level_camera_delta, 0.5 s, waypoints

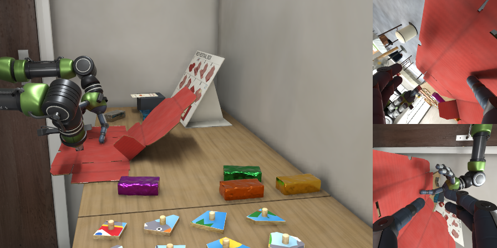R -305 290 1029, -18 23 96, -16 -97 20, 32, tips 0 -25 146, 12 24 146, -12 24 146. L -325 339 1180, -11 63 -77, 73 57 37, 108, tips 0 63 146, 12 -62 146, -12 -62 147. Base. Camera 394, 0 26 97, 100 0 0

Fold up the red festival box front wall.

R405563480510503547501t500499500i500500500m500500500 L492512497498501508511t500511497i500499501m500500500 B500500500
